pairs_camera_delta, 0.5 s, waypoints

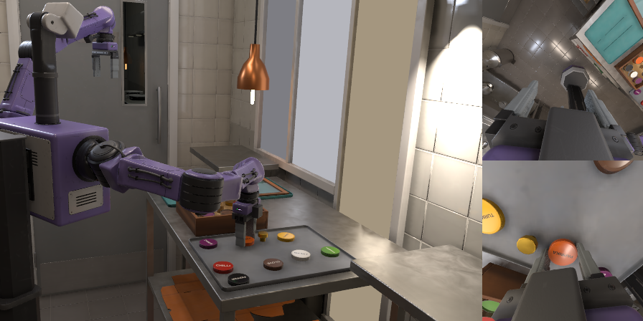R 13 238 1375, -4 97 23, -48 18 -86, 54. L -531 -338 1769, -4 97 22, 82 16 -55, 94. Base. Camera 561, 4 -97 -22

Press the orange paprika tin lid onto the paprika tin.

R: position x=-18 y=-91 z=+32 grip=-9 | L: position x=+0 y=+0 z=+0 | base forward=+0 left=+0 turn_left=+0.0
